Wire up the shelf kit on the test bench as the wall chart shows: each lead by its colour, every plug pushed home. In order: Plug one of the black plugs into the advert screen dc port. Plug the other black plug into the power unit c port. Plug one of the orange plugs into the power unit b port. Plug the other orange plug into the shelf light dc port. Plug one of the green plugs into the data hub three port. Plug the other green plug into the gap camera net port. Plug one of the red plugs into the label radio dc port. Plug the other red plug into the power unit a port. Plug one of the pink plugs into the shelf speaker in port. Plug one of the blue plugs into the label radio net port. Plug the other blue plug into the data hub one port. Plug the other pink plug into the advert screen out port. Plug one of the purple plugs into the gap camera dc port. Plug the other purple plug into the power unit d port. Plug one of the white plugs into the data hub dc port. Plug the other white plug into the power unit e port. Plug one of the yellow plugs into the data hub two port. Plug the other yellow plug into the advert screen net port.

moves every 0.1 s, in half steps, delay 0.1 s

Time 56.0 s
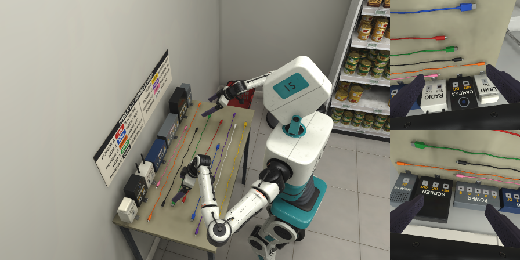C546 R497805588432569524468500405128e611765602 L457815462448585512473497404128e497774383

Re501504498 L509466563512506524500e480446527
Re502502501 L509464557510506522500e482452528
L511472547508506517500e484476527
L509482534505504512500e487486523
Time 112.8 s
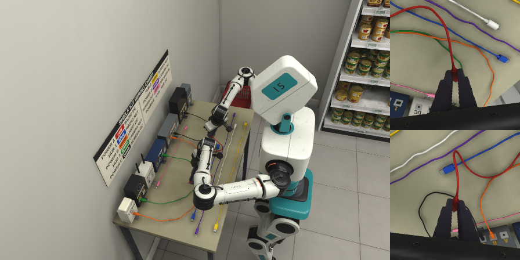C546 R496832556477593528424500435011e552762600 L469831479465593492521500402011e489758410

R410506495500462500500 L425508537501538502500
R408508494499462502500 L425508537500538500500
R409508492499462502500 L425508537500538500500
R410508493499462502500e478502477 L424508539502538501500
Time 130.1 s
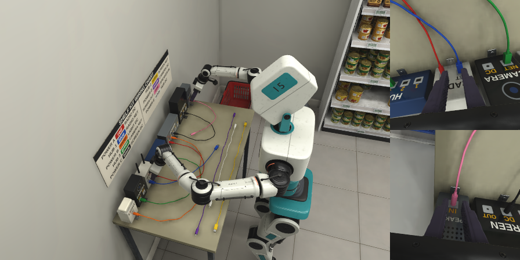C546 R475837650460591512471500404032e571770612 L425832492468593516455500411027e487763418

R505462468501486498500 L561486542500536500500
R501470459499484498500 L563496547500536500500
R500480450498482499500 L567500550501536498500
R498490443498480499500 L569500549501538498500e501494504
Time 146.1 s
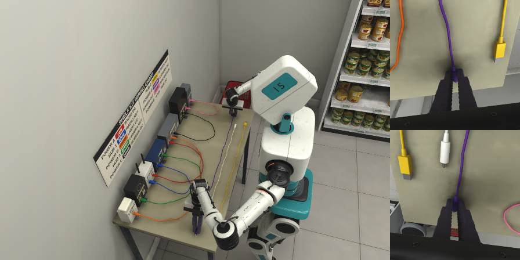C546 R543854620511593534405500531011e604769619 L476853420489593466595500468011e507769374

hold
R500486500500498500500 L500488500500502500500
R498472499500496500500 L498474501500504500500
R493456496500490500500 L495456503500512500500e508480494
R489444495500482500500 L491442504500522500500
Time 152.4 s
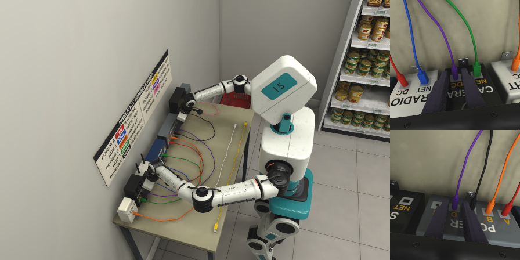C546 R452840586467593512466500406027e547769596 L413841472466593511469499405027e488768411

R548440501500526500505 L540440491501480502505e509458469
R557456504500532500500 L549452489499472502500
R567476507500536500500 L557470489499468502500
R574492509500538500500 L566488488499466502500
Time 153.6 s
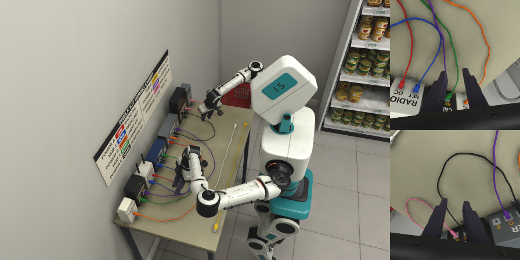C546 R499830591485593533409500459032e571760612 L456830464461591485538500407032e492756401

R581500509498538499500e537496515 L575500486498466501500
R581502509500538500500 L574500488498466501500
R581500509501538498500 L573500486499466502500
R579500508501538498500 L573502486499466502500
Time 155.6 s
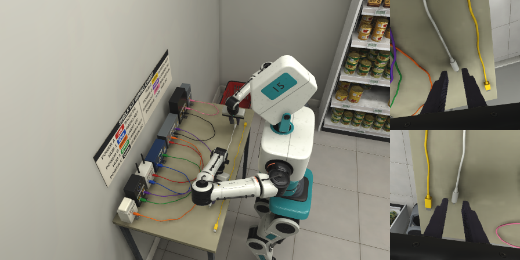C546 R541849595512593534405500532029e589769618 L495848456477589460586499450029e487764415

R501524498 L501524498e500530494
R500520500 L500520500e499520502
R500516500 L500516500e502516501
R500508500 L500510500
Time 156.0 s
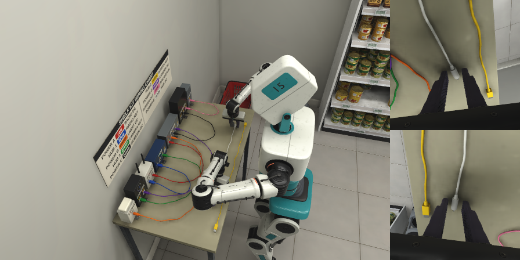C546 R541853594512593534405500532029e589769618 L495853456477589460586499450029e487770415

R500502500
hold
R500500500498500499471 L500498500500500500471
hold
L500500500
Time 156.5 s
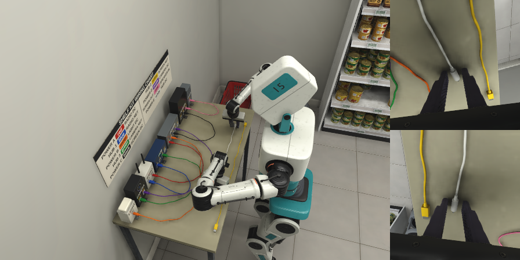C546 R541854594512593534405500532029e589770618 L495853456477589460586500450029e487770415

hold
hold
hold
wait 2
R499488502500498500500 L499490502500502500500
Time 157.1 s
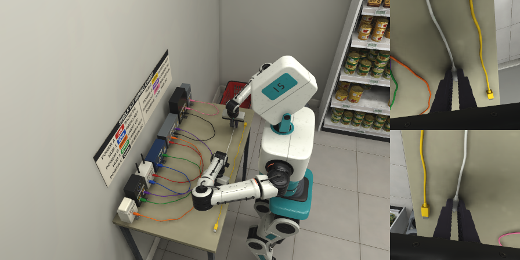C546 R541854594512593534405500532011e589770618 L495853456477589460586500450011e487770415

R498474501500494500500 L497476503500504500500
R491456504500488500500 L491456508500508500500
R482444505502480501500 L484444512500514500500
R473444509502472501500 L476444520500520500500
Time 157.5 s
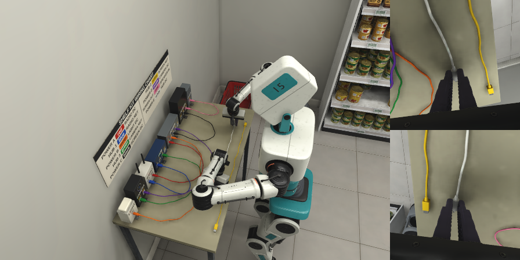C546 R540846595509594534403500525011e591767618 L493846457476589462584500446011e488765414

R463448514500466500500 L468450526499526502500
R455460520500462500500e502480499 L459460534499528502500
R447470524500462500500 L451470540500528500500
R440476527500462500500 L445478540500528500500
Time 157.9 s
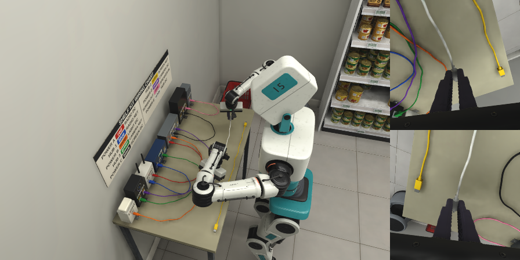C546 R531836598500593536400500499011e591763618 L486836463468589467572500431011e488760415

R438480526500462500500 L442480542500528500500e501480511
R437482524501462502500 L443482546499528502500
R437486517501462502500 L448484552501530502500
R436490505500462500500 L454490560502532501500
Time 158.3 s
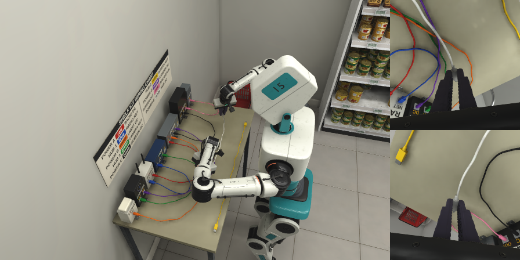C546 R518832604490593534404500471011e589762618 L473832473462589474556499417011e488757418

R433492493500462500500 L459494569500532500500
R432496485499462502500 L465496577500532500500
R433498481499462502500e465492490 L468496582502534501500
R435498479502462501500 L470496583502534501500
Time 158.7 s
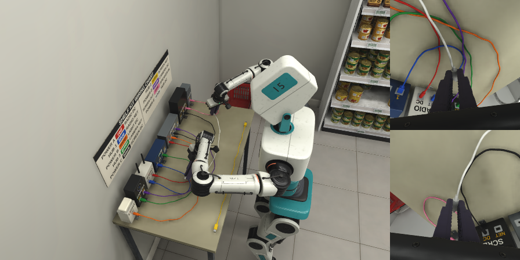C546 R503831602481594530416500445011e582761616 L465831489457589484534499406011e487757427

R433496479502462501500 L469498580502534501500e502498544
R433498479499462502500 L468498582502534501500e503498540
R436500477498464501500 L470498583501534502500e503506540
R438502478499464502500 L477504587502536501500e504512545
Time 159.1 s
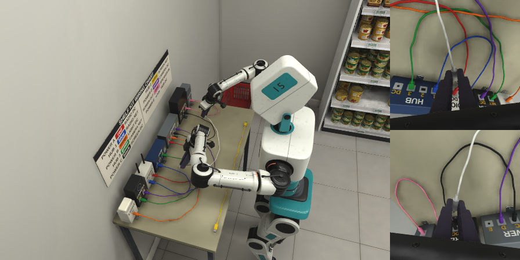C546 R489830597473593523435500424011e574760613 L458830507455589495509500400011e488757437

R440508477500466500500 L481510588502536501500e506514545
R444514478500468500500 L484514591502536501500e508516550
R447518481499470502500 L486518592502536501500e510518551
R445526488499474502500 L478528583502530501500
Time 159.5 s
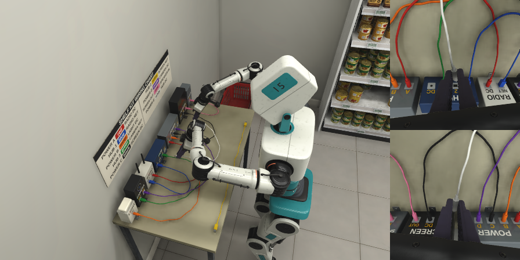C546 R476833592468594515456500410011e566762610 L453832526455589508483500402011e490761448

R441536496499480502500 L467538570502524501500
R441548504500488500500 L457546550502514501500
R445548511 L451546532501506502500
R461536512501498502500 L462536518
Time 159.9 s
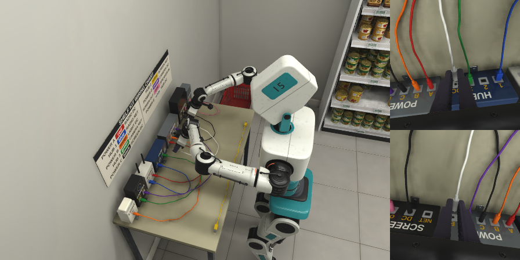C546 R463841592467594511468499405011e556768604 L446841540457589515468500405011e493769459

R477520508 L477522508
R490508505 L489508503500500500500
hold
hold
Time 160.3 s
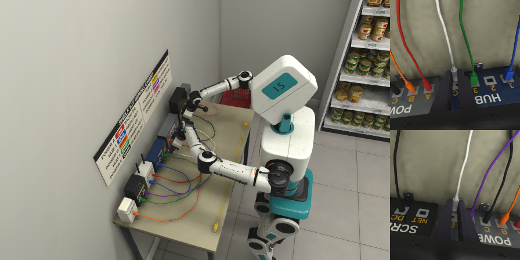C546 R459845593465593511469499405011e554770602 L441845541457589515467500405011e494772461

hold
hold
hold
R493498502 L493500502
R486496504501502498500 L486500504
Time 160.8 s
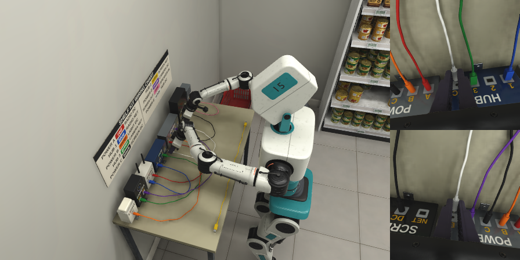C546 R458845593465593511469500405011e554770602 L440845541457589515468500405011e494772461

R484498504 L486502506
R484500504 L486500504
R486500504 L484498504
R484500506 L484500506
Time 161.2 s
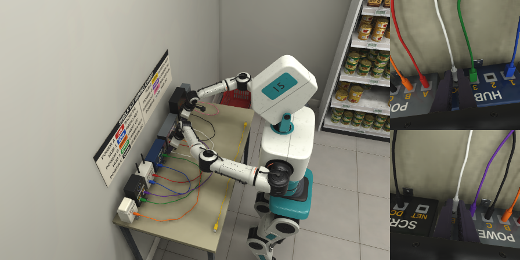C546 R455845594466594511468500405011e551770599 L438845543457589515467501406011e496773464

R484500506 L480500505
R481500507 L475500507
R477500508 L473500509
R474500509501500504500 L468500510
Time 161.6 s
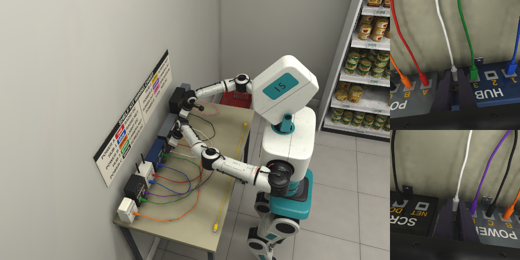C546 R454845595468594511468500405011e548771596 L436845543459590514468500405011e498774468

R474500509
R481500507
R491500504e508490509 L486502504
R502500501 L496502499
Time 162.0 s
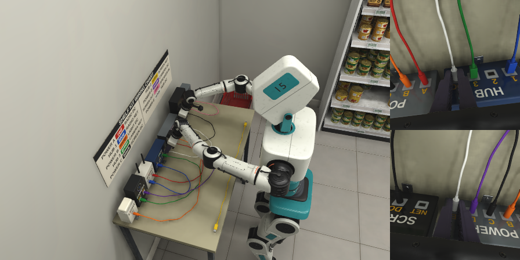C546 R453845595467594511468500405011e548771596 L436845543459590514468500405011e498774469

R502500499 L498502499
L498500499
R502498501
hold
R502498501500500500516 L496500499499500502516
hold
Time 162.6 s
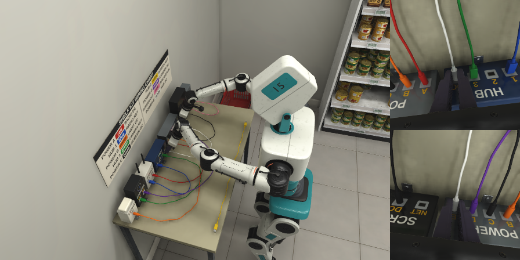C546 R453845595466593511468500405011e549770598 L436845543457589515467500406011e497774466

hold
hold
hold
L502502501
R502500501 L502498501
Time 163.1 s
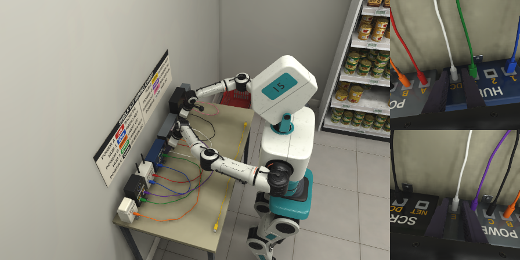C546 R453845595466593511468500405027e550770598 L435845543457589515467500405027e497774466

R507488498 L507484498500498500500
R514470496500502500500 L513464491501496498500e489468487
R524448495500510500500 L523442478501490498500
R537436496500516500505 L531432459500482500505
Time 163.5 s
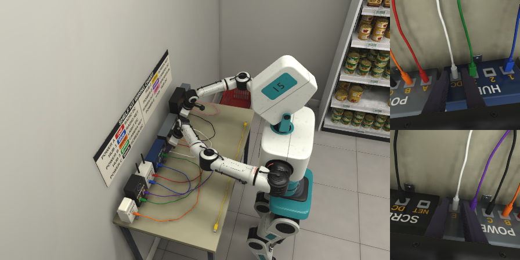C546 R455840595466593512467500406027e552766600 L437840542457589514470500405027e495768462

R552444498500524500500 L537448438499472498500
R565462500498532499500 L542472420499466498500
R575482501499534498500e544480527 L547490409499466498500
R582494503501534498500e543480525 L548498404499466496500
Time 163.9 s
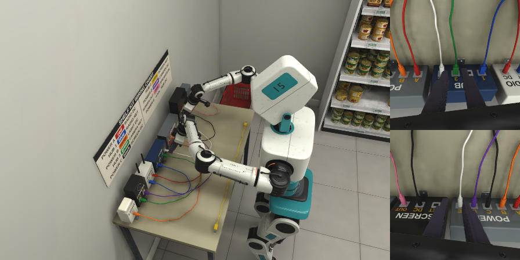C546 R467830594468593518448499414032e561761606 L446830528455589505490500401032e490760449

R585500501501534498500 L549500402499464496500
R585502501498534499500 L548502404499464496500e491482443
R585502501498534499500 L548502404499464496500
R587500502501534498500 L551500402499464496500
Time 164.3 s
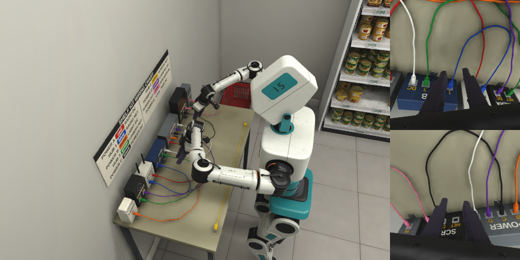C546 R486830595474593525428499430032e572759612 L457830507457590494516501401032e488757435

R585500501501536498500 L551500402499464496500
R585500501501536498500 L548500404499464498500
R585500501499534498500e542498514 L548502404499464498500
R585500501498534499500e544498513 L548502404499464496500
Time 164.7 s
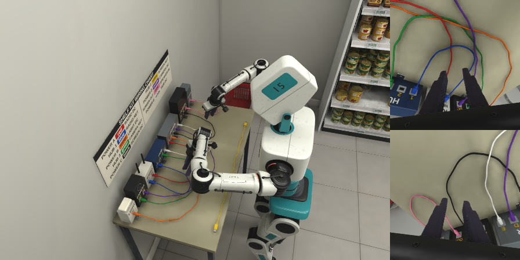C546 R505829595482593532413499451032e581759615 L468830486461591484541501409032e488756422

R585502501501534498500e542502512 L548502404499462496500
R585502501501534498500e541504510 L550502404499462496500
R584500503499534498500 L550500404501464496500
R585500501499536498500 L551500402501464498500e521498427
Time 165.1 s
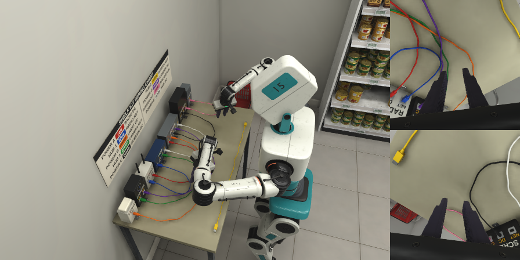C546 R523830596490593535403499475032e591760618 L478830466469592475564501423032e490757406

R585500501501536498500 L550500404499464498500
R585502501500534500500 L548502404499464498500
R583504501500534500500 L548502404501464496500
R581510500501534498500 L548504406501464496500
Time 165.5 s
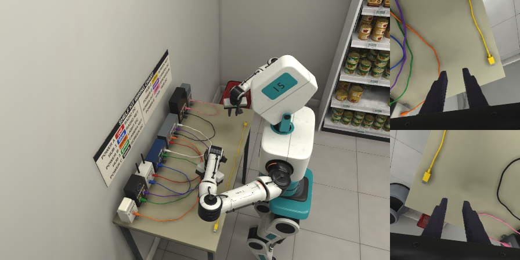C546 R542830596499593536400499501032e602763619 L489830445477592469582501442032e497758389

R572524502501532498500 L545518415501466498500
R560534503499528498500 L537532428501468498500
R539530501499520498500 L527534449499476498500
R521518500500512500500 L515526469498486499500
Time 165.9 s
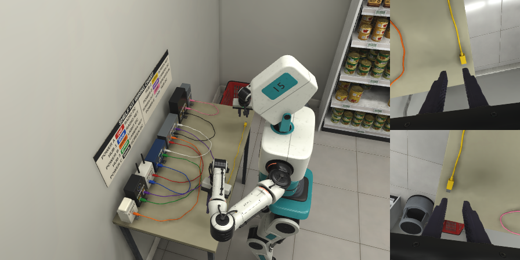C546 R556835597508593535403499523032e611766619 L498835428487593466593500464032e507763375

R508510500 L506514487500494500500
hold
R500500500501500498500
hold
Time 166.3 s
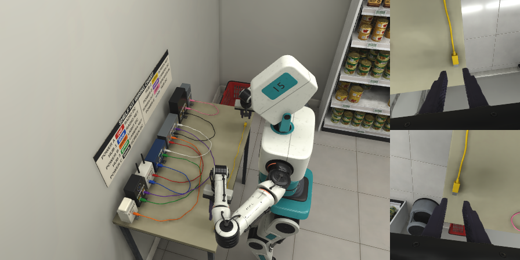C546 R558837597509593535404499527032e611767619 L500837425488593466595500468032e508764374

L500500500
R500506500500502500500 L501506498
R498536499500506500500 L501534496500498500500
R499564498500512500500 L502562494500496500500e495514503
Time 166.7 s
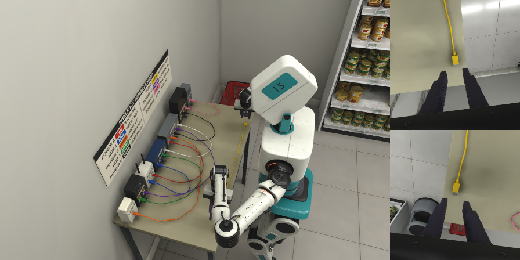C546 R558838597510593535404500528032e610767619 L500838425488593466595500468032e508765374

R499558498499510502500 L502556494e496516505
R499540498499504502500e491504502 L501538498e497512503
R501528498 L502526501
R500522500 L500524500
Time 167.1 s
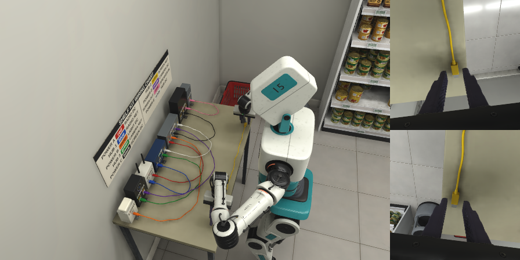C546 R558849596512593534406499533032e606768619 L500849424489593465595500469032e507768375

R500522500 L500522500
R500516500 L500516500
R500508500
L500502500
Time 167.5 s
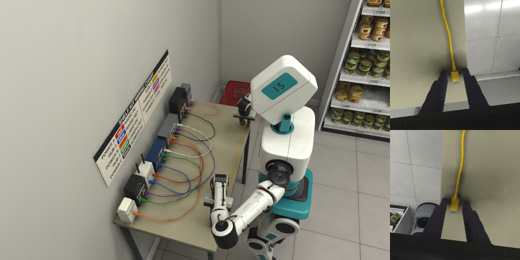C546 R558854596511593534406499533032e606769619 L500853424489593465595500469032e507769375

R500500500
R500500500500500500468 L500500500500498500468
hold
L500500500500500500500
hold
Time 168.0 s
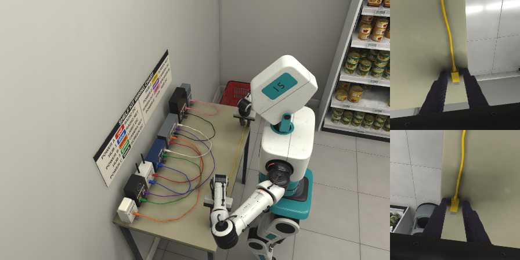C546 R558854596511593534406499533032e606769619 L500853424489593465595500470022e506769375

hold
hold
hold
hold
R498488501 L499488502500502500500
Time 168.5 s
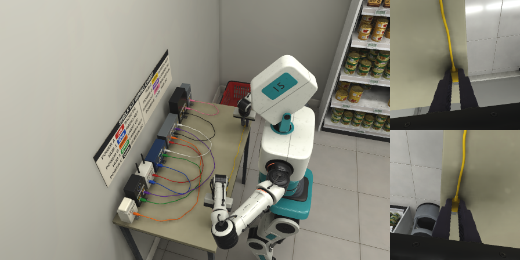C546 R558854596511593534406499533014e606769619 L500853424489593465595500470014e507769375

R495474503500496500500 L497474503500504500500
R488458505498488499500 L489458509500510500500
R479446508500480500500 L480446517500516500500
R466444515500472500500 L469442527500522500500
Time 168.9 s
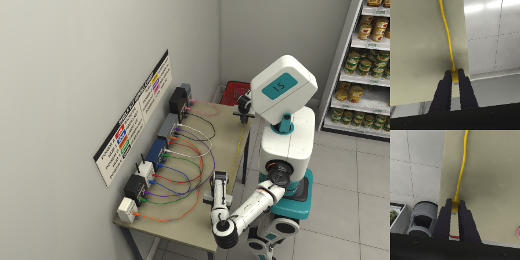C546 R555845597508594534403499525014e608768619 L498845426486593467593500463014e507766375

R458448521501466498500 L460448532498528499500
R449460527501464498500 L452460538498530499500e480474526
R441472531502464501500 L444472542500530500500e480478526
R436480534499464502500 L439480545500530500500e480484526
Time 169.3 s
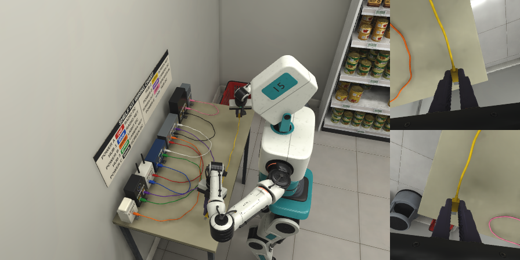C546 R544836603500593536400500499014e607766619 L488836434480593470583499444014e503761380

R434482535499462502500 L437484546502530501500e482490528
R434484535502462501500 L437484546501530502500e483490529
R432484533502462501500 L436484548499530502500e481490530
R433488524500464500500 L442488556500532500500e480492534
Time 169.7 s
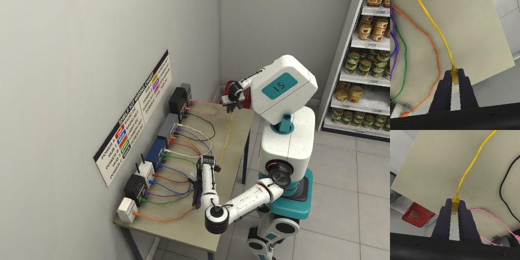C546 R530832610490593534404500471014e604764619 L474832444474593475568499427014e498759387

R433490516500464500500 L450490565502534501500e480490540
R432492503501464502500e470486497 L458494575501534502500
R431494493499466502500e463486498 L463494585501536502500
R433496487500466500500e461492497 L468496591500538500500
